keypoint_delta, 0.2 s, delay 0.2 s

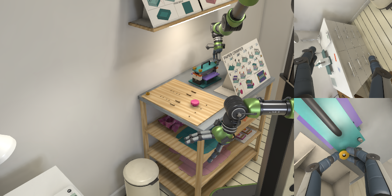R 449 861 1843, 1 100 5, -5 -5 100, 14, tips 0 -16 144, 12 16 145, -12 16 145. L 170 797 869, -76 64 -1, 64 76 1, 126, tips 0 75 145, 12 -74 147, -12 -74 147. Base. Camera 996, -3 52 85, 100 6 0

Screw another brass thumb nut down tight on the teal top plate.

R496499502489499515519501477t500511495i500490496m500490497 L500500500i500500500m500500500 B500500500
